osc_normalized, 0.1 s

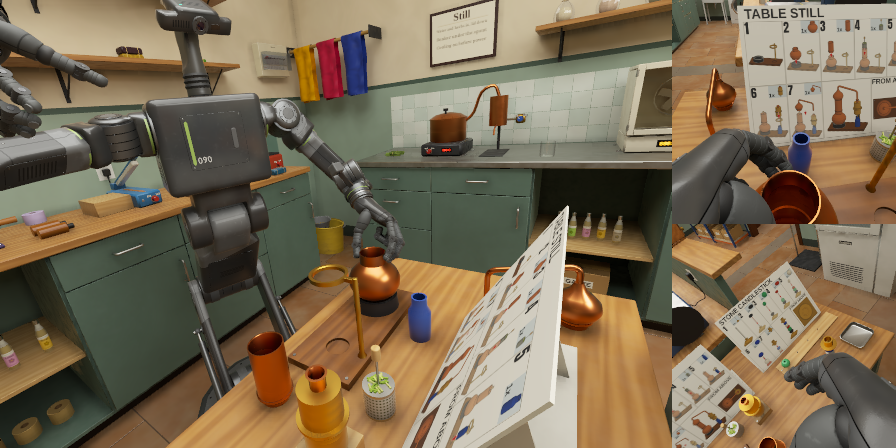R 475 -255 501, 29 72 -63, 75 -58 -32, 96, tips 15 -12 123, 21 106 124, 4 106 125, -13 107 122, -28 104 102. L 476 183 140, 30 -51 -81, -87 -50 -1, 56, tips 16 -9 124, 24 -80 125, 6 -81 125, -10 -43 56, -22 -42 51. Base. Camera 992 -218 446, -81 49 -33, 55 83 -11

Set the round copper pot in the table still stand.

[0.000, 0.000, 0.000, 0.000, 0.000, 0.000, -1.00, 0.000, 0.000, 0.000, 0.000, 0.000, 0.000, 0.000, 0.000, 0.000, 0.000, 0.000, 0.000, 0.000, 0.000, 0.000, 0.000, 0.000, 0.000, 0.000, 0.000, 0.000, -0.41, 0.000, 0.016, 0.000, 0.000, -0.017, 0.000, 0.000, -0.023, 0.000, 0.000, 0.006, 0.019, 0.000, 0.006, 0.019, 0.000, 0.000, 0.000]
